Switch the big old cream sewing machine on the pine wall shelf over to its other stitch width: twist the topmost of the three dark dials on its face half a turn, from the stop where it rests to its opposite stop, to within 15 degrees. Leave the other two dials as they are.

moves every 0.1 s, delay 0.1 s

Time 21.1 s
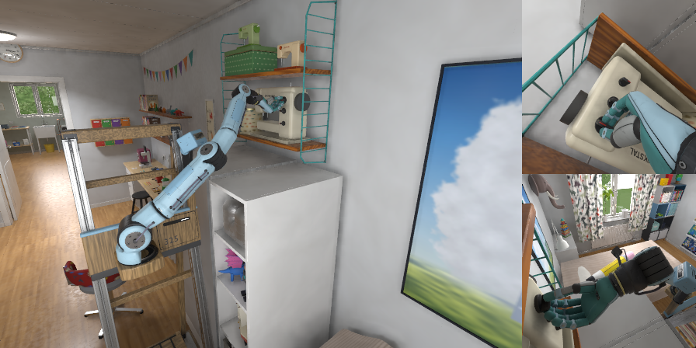C517 R521511615580465549526594523009t515535624i520559625m505560625r488553622l473554610e443565521

R485499490t500495499i500504499m500505499r500506500l500506500
R478499485t500491500i500509499m500509499r500508499l500508500
R468499479t500489500i501513499m500511500r500513500l500511500
R460499474t500489501i501513501m499511501r500515500l500512500e515497461
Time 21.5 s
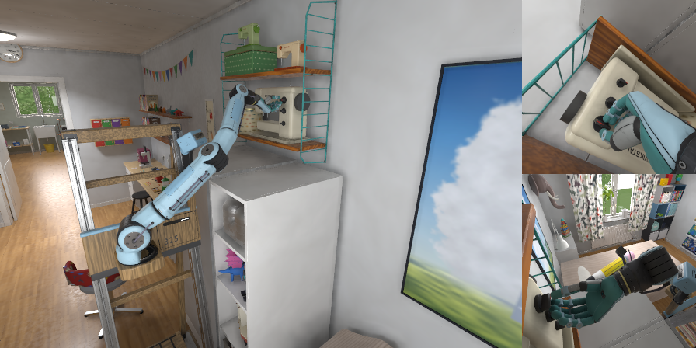C517 R516511612580465549527593524021t515529624i520564624m505566624r488559621l473561610e447565514

R456499471t500489501i501511501m499511501l499515500e513496460
R455499471t500489500i500510501m499511500r500512500l500515500e509496463
R460499474m500507500r500510500l500512499
R467499479i500503500m500502500
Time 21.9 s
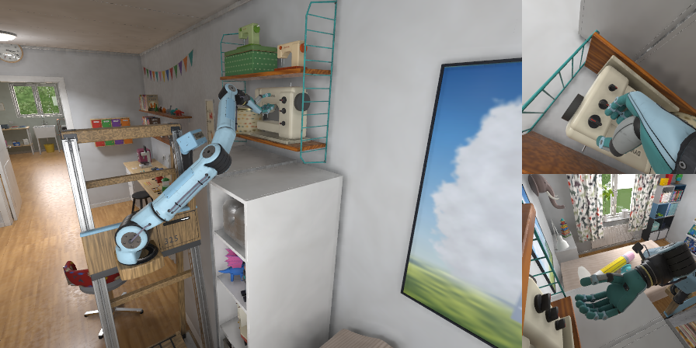C517 R503511604579465549527593524048t515516624i521579626m504580625r488575622l472579610e450564502

R478499486
Rl500501500
hold
hold
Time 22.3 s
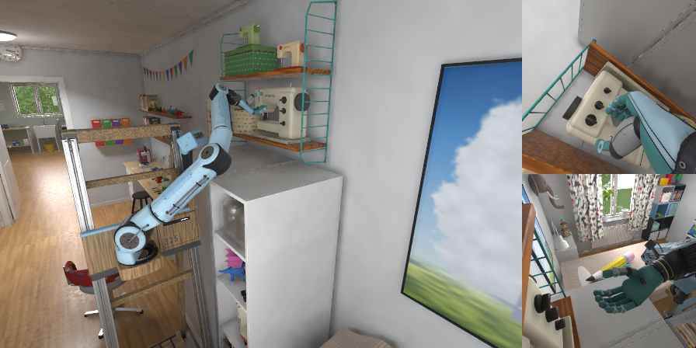C517 R496511599580465549527593523052t515513624i521580625m504581625r488581621l472583609e450563498

hold
hold
hold
hold
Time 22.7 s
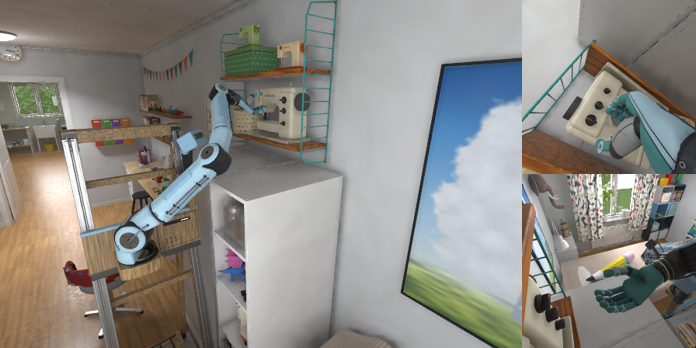C517 R496511599580465549527593523052t515513624i521580625m504581625r488581621l472583609e450563498

hold
hold
hold
hold
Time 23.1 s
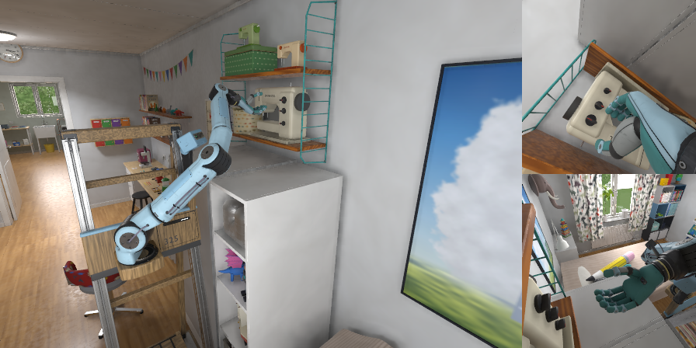C517 R496511599580465549527593523052t515513624i521580625m504581625r488581621l472583609e450563498

done
